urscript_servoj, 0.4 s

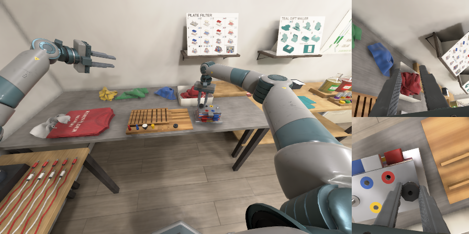R joints 90 43 -93 63 -89 88 -117, 739 -422 121, 0 0 -100, 68 74 0, 31. L joints 87 27 -60 61 -79 49 -136, 906 92 416, 57 -74 -35, -3 -45 89, 34. Torso joints 680. Base. Head -18 41. Camera 137 -27 613, 72 -24 -66, -31 -95 0
servoj([1.5779, 0.7462, -1.6213, 1.0962, -1.5467, 1.5296, -2.0489]) # right
rq_move(194) # right
servoj([1.5156, 0.4790, -1.0551, 1.0709, -1.3703, 0.8469, -2.3665]) # left
rq_move(187) # left
set_torso([0.680])
set_base([0.000, 0.000, 0.0000])
set_head([-0.3192, 0.7120])

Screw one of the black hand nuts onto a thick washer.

servoj([1.5828, 0.7479, -1.6375, 1.0991, -1.5360, 1.5190, -0.9991]) # right
rq_move(216) # right
servoj([1.5121, 0.4778, -1.0493, 1.0713, -1.3752, 0.8491, -2.3661]) # left
set_base([0.000, 0.000, 0.0003])
